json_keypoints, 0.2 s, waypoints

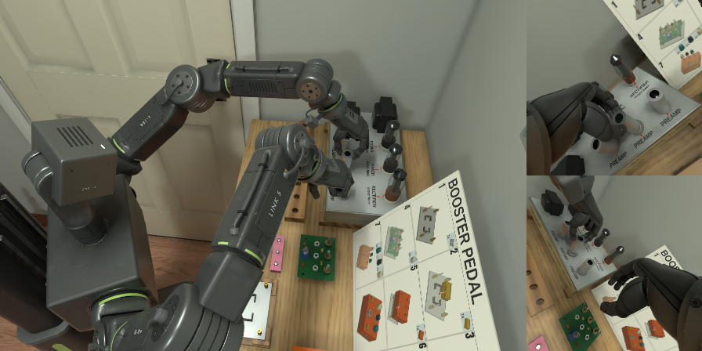R 519 -102 197, 0 0 -100, 100 -4 0, 30, tips 13 18 105, 20 60 105, 5 60 105, -8 34 55, -18 33 50. L 637 18 141, -4 -4 -100, -85 53 1, 19, tips 13 -21 104, 20 -53 106, 5 -51 105, -8 -36 47, -18 -35 43. Base. Camera 274 -488 809, 18 60 -78, 94 -33 -4
{"right": {"points": [519.2, -102.2, 317.1, 494.1, -101.6, 197.1, 544.0, -103.4, 197.1], "thumb": [13.2, 17.9, 104.8], "index": [20.0, 60.5, 105.2], "middle": [5.2, 60.3, 105.0], "ring": [-8.1, 34.0, 55.1], "little": [-18.2, 32.9, 49.7]}, "left": {"points": [641.7, 23.5, 260.8, 620.7, 28.5, 141.1, 653.5, 8.0, 140.8], "thumb": [12.8, -20.9, 104.3], "index": [19.7, -53.0, 105.8], "middle": [5.1, -51.4, 104.9], "ring": [-8.3, -35.8, 46.9], "little": [-18.4, -34.7, 42.9]}, "base": [0.0, 0.0, 0.000]}

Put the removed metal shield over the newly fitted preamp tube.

{"right": {"points": [519.2, -102.4, 317.1, 494.1, -101.7, 197.1, 544.1, -103.6, 197.1], "thumb": [13.1, 17.8, 104.8], "little": [-18.1, 32.9, 49.5]}, "left": {"points": [641.1, 24.0, 247.1, 626.2, 24.9, 127.4, 646.4, 12.3, 127.1], "thumb": [14.9, -31.3, 102.2], "index": [18.2, -42.8, 102.5], "middle": [5.2, -50.7, 104.6], "ring": [-8.3, -36.0, 46.7], "little": [-17.8, -33.9, 43.5]}, "base": [0.0, 0.1, 0.000]}
